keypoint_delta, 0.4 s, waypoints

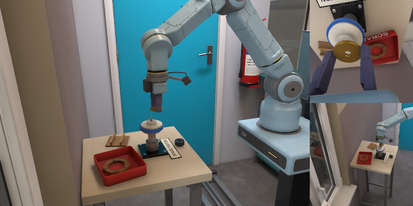R 1 270 754, 0 100 -1, 32 -1 -95, 41. Camera 442, -1 32 95, 100 4 0

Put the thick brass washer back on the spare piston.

R482493511502500493496500508
